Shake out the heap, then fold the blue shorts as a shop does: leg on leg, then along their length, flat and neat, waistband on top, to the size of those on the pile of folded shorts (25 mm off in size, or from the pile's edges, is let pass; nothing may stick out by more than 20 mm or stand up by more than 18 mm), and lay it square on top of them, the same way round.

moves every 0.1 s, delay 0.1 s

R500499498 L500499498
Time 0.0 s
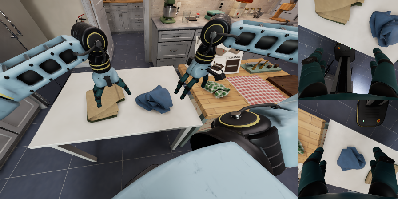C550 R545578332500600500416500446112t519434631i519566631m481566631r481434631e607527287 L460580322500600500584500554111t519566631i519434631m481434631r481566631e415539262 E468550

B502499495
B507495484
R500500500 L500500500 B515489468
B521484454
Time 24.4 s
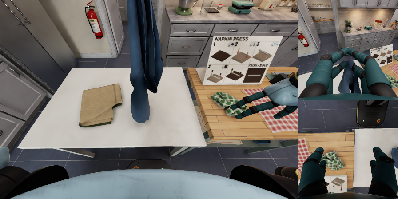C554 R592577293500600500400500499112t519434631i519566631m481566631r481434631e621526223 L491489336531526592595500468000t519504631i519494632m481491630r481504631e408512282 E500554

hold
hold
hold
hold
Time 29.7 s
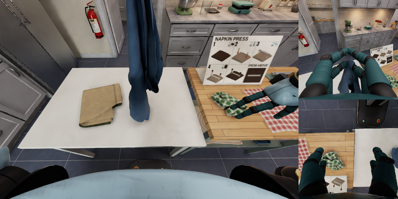C554 R592577293500600500400500499112t519434631i519566631m481566631r481434631e621526223 L491489336531526592595500468000t519504631i519494632m481491630r481504631e408512282 E500554

hold
hold
hold
hold
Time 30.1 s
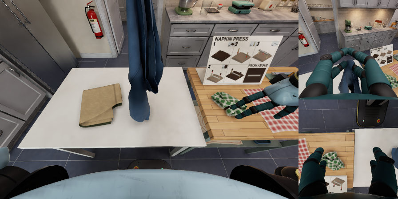C554 R592577293500600500400500499112t519434631i519566631m481566631r481434631e621526223 L491489336531526592595500468000t519504631i519494632m481491630r481504631e408512282 E500554

hold
hold
hold
hold
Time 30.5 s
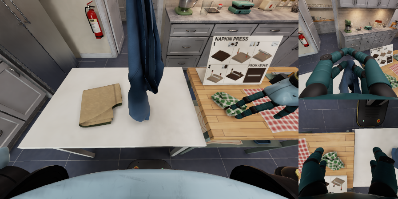C554 R592577293500600500400500499112t519434631i519566631m481566631r481434631e621526223 L491489336531526592595500468000t519504631i519494632m481491630r481504631e408512282 E500554

hold
hold
hold
hold
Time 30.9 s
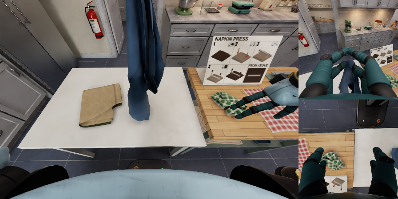C554 R592577293500600500400500499112t519434631i519566631m481566631r481434631e621526223 L491489336531526592595500468000t519504631i519494632m481491630r481504631e408512282 E500554

hold
hold
hold
hold
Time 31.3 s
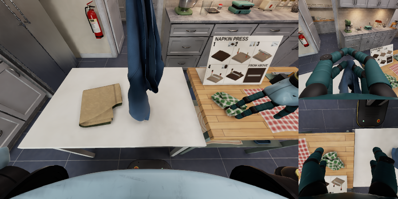C554 R592577293500600500400500499112t519434631i519566631m481566631r481434631e621526223 L491489336531526592595500468000t519504631i519494632m481491630r481504631e408512282 E500554

hold
hold
hold
hold
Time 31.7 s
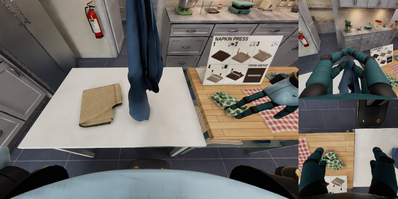C554 R592577293500600500400500499112t519434631i519566631m481566631r481434631e621526223 L491489336531526592595500468000t519504631i519494632m481491630r481504631e408512282 E500554

hold
hold
hold
hold
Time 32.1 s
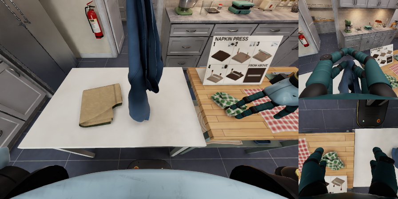C554 R592577293500600500400500499112t519434631i519566631m481566631r481434631e621526223 L491489336531526592595500468000t519504631i519494632m481491630r481504631e408512282 E500554

hold
hold
hold
hold
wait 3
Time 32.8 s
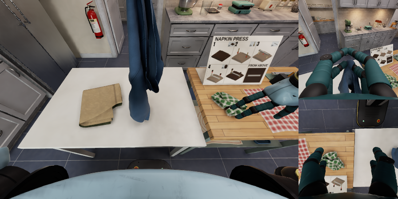C554 R592577293500600500400500499112t519434631i519566631m481566631r481434631e621526223 L491489336531526592595500468000t519504631i519494632m481491630r481504631e408512282 E500554

hold
hold
hold
hold
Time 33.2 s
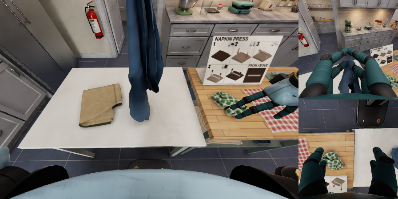C554 R592577293500600500400500499112t519434631i519566631m481566631r481434631e621526223 L491489336531526592595500468000t519504631i519494632m481491630r481504631e408512282 E500554

hold
hold
hold
hold
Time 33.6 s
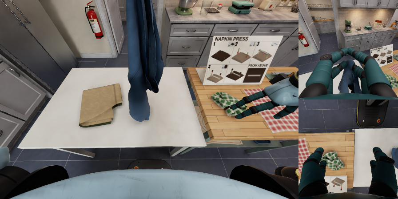C554 R592577293500600500400500499112t519434631i519566631m481566631r481434631e621526223 L491489336531526592595500468000t519504631i519494632m481491630r481504631e408512282 E500554

hold
hold
hold
hold
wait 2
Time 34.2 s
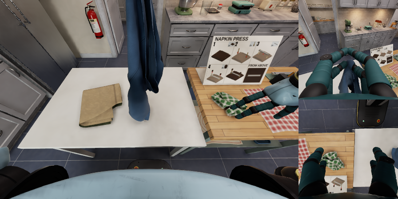C554 R592577293500600500400500499112t519434631i519566631m481566631r481434631e621526223 L491489336531526592595500468000t519504631i519494632m481491630r481504631e408512282 E500554

hold
hold
hold
hold
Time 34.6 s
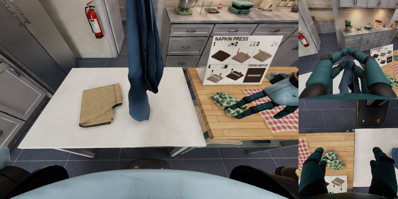C554 R592577293500600500400500499112t519434631i519566631m481566631r481434631e621526223 L491489336531526592595500468000t519504631i519494632m481491630r481504631e408512282 E500554

hold
hold
hold
hold
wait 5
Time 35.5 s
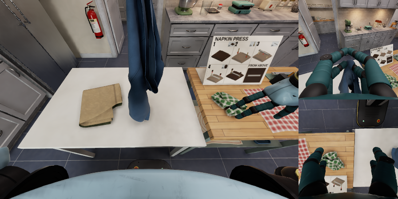C554 R592577293500600500400500499112t519434631i519566631m481566631r481434631e621526223 L491489336531526592595500468000t519504631i519494632m481491630r481504631e408512282 E500554

hold
hold
hold
hold
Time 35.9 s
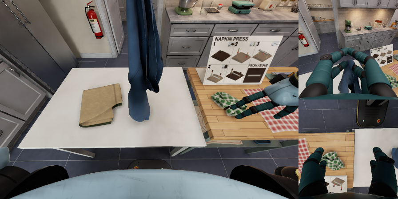C554 R592577293500600500400500499112t519434631i519566631m481566631r481434631e621526223 L491489336531526592595500468000t519504631i519494632m481491630r481504631e408512282 E500554

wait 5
R498499506502500500500 L499499501
R497500515505499500500t500501500i500499500m500499500r500501500 L499499504
R496501526508498501500t500505501i500493502m500493502r500507502 L499499508501500500500
R495501533511497501500t500501500i500499500m500499500r500501500 L499499511
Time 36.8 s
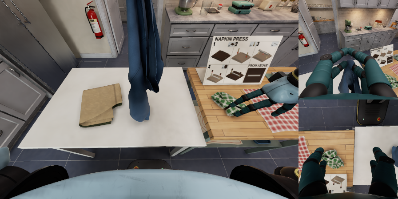C554 R592577298499600504400500498112t519436631i519564632m481564632r481436632e622528226 L492488338531526592595500468000t519504631i519494632m481491630r481504631e408512283 E500554

R494501537512497501500t500503501i500495502m500495502r500505502 L499499512501499500500
R492500538513497501500t500499499i500502499m500502499r500498499 L498499512
R491501537514498501500t500503501i500496501m500496501r500504501 L498499512
R490501536514498501500t500500499i500501499m500501499r500499499 L499499512501499499500
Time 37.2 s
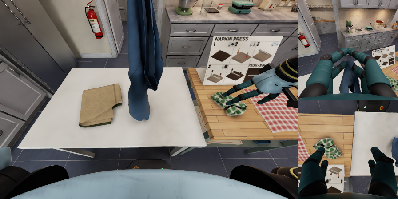C554 R589578311498598518400499495108t519438632i519562632m481562632r481438632e625534234 L491488343530525592595500469000t519504631i519494632m481491630r481504631e409513284 E500554

R489501535514497501500t500503501i500496501m500496501r500504501 L499499512
R489501534513497501500t500500499i500501499m500501499r500499499 L499499512
R489501532513497501500t500503501i500496501m500496501r500504501 L498500513
R488501531514498501500t500500499i500501499m500501499r500499499 L498499513501499500500
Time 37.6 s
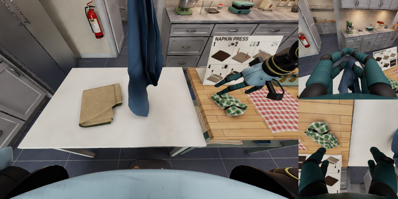C554 R586578324495595532400498491104t519440632i519560632m481560632r481440632e627546243 L491488348529525592595500470000t519504631i519494632m481491630r481504631e410513285 E500554

R487501530514498501500t500503501i500496501m500496501r500504501 L498499513
R486500528514497501500t500500499i500501499m500501499r500499499 L499499512
R486500526513497501500t500503501i500496501m500496501r500504501 L499499512
R485501524513497501500t500500499i500501498m500501498r500499498 L499499512501499500500
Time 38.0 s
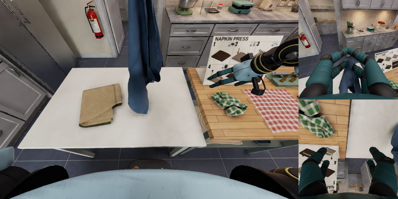C554 R581579335492588546401498487100t519442632i519558632m481558632r481442632e625557250 L491489353528524593596500471000t519504631i519494632m481491630r481504631e412514286 E500554

R485501522513497501500t500503501i500496501m500496501r500504501 L498499513
R484502519514497501500t500500499i500501499m500501499r500499499 L498500513502499499500
R485501517514497501500t500503501i500496501m500496501r500504501 L498500513
R484501515514497501500t500499499i500501499m500501499r500499499 L498500512
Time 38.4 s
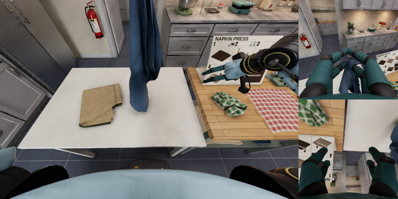C554 R576579342489580559401499484097t519443632i519556632m481556632r481444632e624562252 L491489358527523593596500472000t519504631i519494632m481491630r481504631e413515287 E500554

R484501512513497501500t500502500i500496500m500496500r500504500 L499499512501499500500
R484501510513497502500t500500499i500501499m500501499r500499499e500501497 L499499513
R484502508512496503500t500503501i500496501m500496501r500504501e501499495 L499499513
R483502507511494503500t500499499i500502499m500502499r500498499 L498499513
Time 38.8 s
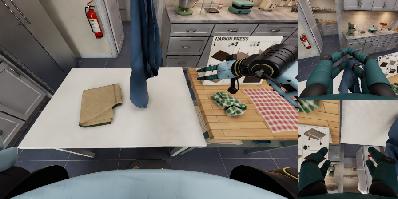C554 R571580347485570570402499480094t519445631i519555632m481555632r481445632e624563251 L491489363526523594596500473000t519504631i519494632m481491630r481504631e415515289 E500554

R482502506510493504500t500503500i500496500m500496500r500504500 L498500513502500499500
R481502505510492504500t500498499i500503499m500503499r500498499 L498500513502499499500
R480502505510493504500t500504501i500495501m500495501r500505501 L498500513
R479502505510493504500t500501500i500501500m500501500r500499500 L499500513
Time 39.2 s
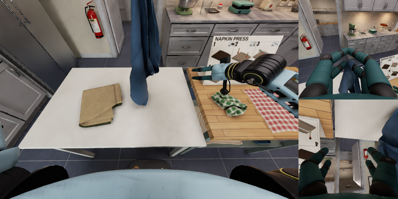C554 R565581350476561576404498472092t519446631i519554632m481554632r481447632e625564250 L491489368526521594596500473000t519504631i519494632m481491630r481504631e416516290 E500554

R478502505510493505500t500504501i500495501m500495501r500505501 L499500513
R477502505510492505500t500500499i500500499m500500499r500499499 L499501513502500500500
R476502504510492504500t500502500i500496500m500496500r500504500 L499501513
R475502504510493504500t500500499i500501499m500501499r500499499 L498501514502499499500
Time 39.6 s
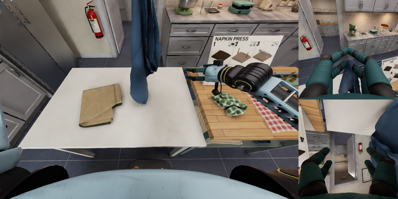C554 R557582352466550580407497463086t519448631i519551632m481551632r481449632e623569250 L491490374526520595597501474000t519504631i519494632m481491630r481504631e418517291 E500554

R474502503510493504500t500503500i500496500m500496500r500504500 L498501514
R473502503510493504500t500501500i500501500m500501500r500499500 L498501514
R472502502510493504500t500499500i500501499m500501499r500499499 L499501513501499500500
R472502502510493504500t500501500i500500499m500500499r500500499 L498501513
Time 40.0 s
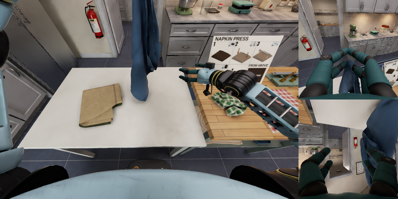C554 R548582354457539582411497455084t519450631i519550632m481550632r481450632e620577252 L491490379525519595597500475000t519504631i519494632m481491630r481504631e420518292 E500554

R471502501510492505500t500501500e488521506 L498501513
R470502501510492505500t500501500i500499500m500499500r500501500e488520506 L499502513502500499500
R469502500510492504500e486520506 L499502514
R470503500510493504500t500501500i500498500m500498500r500502500e485521506 L498502514
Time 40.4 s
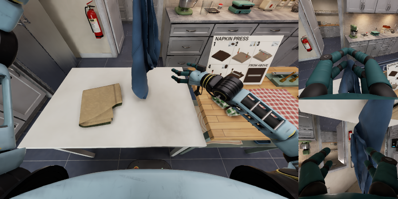C554 R537583355448527581416498446083t519450631i519549631m481549631r481450631e615585254 L491491385524518595597500475000t519504631i519494632m481491630r481504631e422519294 E500554

R474502499509494503500i500499500m500499500r500501500 L498501511501499500500
R479502498507495503500 L499500508
R487500498
L499499501
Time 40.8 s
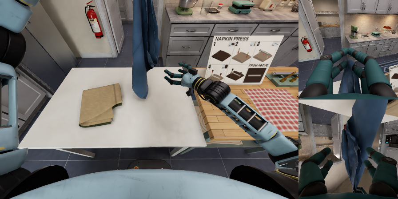C554 R529584355442518580419500441081t519451631i519549631m481549631r481451631e611590255 L491492389524518596597500476000t519504631i519494632m481491630r481504631e425519294 E500554

hold
hold
L499499498
hold
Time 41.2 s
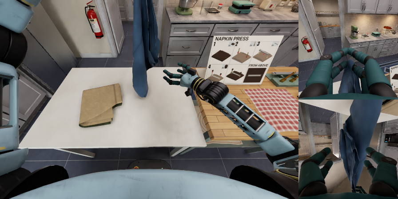C554 R529584355442517580419500441081t519451631i519549631m481549631r481451631e611590255 L491492389524517596597500476000t519504631i519494632m481491630r481504631e425519295 E500554

hold
R499499498
hold
hold
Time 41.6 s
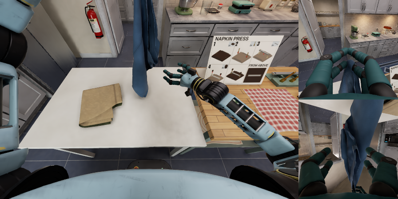C554 R529584355442517580419500441081t519451631i519549631m481549631r481451631e611590255 L491492389524517596597500476000t519504631i519494632m481491630r481504631e425519295 E500554

R499499498
hold
hold
hold
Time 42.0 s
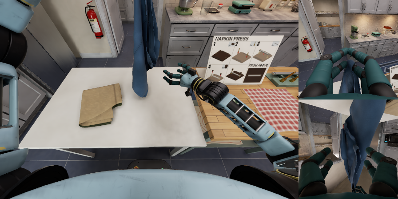C554 R529584354442517580419500441081t519451631i519549631m481549631r481451631e611590255 L491492389524517596597500476000t519504631i519494632m481491630r481504631e425519295 E500554

hold
hold
hold
hold
